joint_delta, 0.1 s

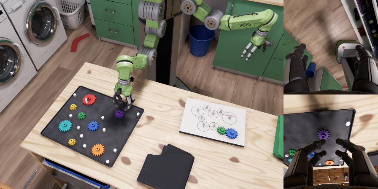R joints 55 -21 62 88 116 152 31, 307 -527 102, 14 -22 -97, 86 50 1, 26, tips 19 -21 146, 18 21 147, -18 21 147, -18 -21 146. L joints 26 -35 92 60 71 -161 135, 397 350 97, 0 0 -100, 0 -100 0, 126, tips 18 74 147, 18 -74 147, -18 -74 147, -18 74 147. Torso joints 634. Base. Camera 1037 -808 1148, -55 30 -78, 52 85 -4

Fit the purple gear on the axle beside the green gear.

R537522436521542449520499t500500500i500500500r500500500 L500500499500500500500500 B500500500
